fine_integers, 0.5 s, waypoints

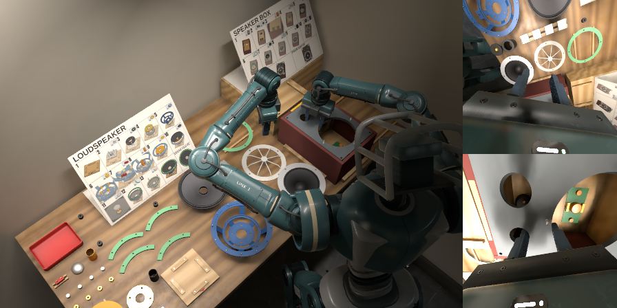R 544 43 142, 0 0 -100, -61 -79 0, 45. L 409 271 313, 0 -1 -100, 100 8 0, 42. Base. Camera -495 493 1430, 58 -7 -81, -13 -99 0
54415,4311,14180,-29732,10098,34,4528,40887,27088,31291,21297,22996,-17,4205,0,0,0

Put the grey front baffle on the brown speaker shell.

54411,4243,15561,-29737,10099,35,5628,44325,27725,28100,19900,24207,8,3105,-7,-8,-3
